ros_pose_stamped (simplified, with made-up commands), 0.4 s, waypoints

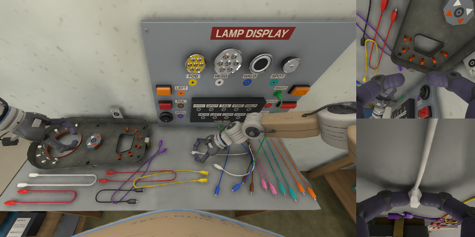R 377 -76 853, -1 62 -78, -100 -1 1, 9, tips 0 -14 129, 0 12 129. L 331 343 1074, 22 -38 -90, 87 50 0, 26, tips 0 22 130, 0 -21 131. Base. Head 0 50. Camera 93 2 1470, 64 0 -77, 0 -100 0
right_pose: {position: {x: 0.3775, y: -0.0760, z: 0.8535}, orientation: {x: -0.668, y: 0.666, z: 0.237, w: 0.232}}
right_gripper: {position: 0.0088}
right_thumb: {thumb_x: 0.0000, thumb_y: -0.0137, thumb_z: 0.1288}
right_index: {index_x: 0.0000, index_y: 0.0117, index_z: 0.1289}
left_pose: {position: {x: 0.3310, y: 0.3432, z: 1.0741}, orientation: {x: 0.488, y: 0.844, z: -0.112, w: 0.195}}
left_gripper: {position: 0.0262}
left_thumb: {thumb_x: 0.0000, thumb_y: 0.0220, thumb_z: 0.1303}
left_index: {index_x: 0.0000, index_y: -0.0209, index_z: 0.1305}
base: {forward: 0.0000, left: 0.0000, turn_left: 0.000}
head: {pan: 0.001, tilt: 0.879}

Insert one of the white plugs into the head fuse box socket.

right_pose: {position: {x: 0.3639, y: -0.0790, z: 0.9058}, orientation: {x: -0.546, y: 0.796, z: 0.172, w: 0.198}}
right_gripper: {position: 0.0000}
right_thumb: {thumb_x: 0.0000, thumb_y: 0.0004, thumb_z: 0.1199}
right_index: {index_x: 0.0000, index_y: -0.0103, index_z: 0.1150}
left_pose: {position: {x: 0.3303, y: 0.3429, z: 1.0745}, orientation: {x: 0.488, y: 0.844, z: -0.111, w: 0.194}}
left_gripper: {position: 0.0260}
left_thumb: {thumb_x: 0.0000, thumb_y: 0.0220, thumb_z: 0.1302}
left_index: {index_x: 0.0000, index_y: -0.0209, index_z: 0.1302}
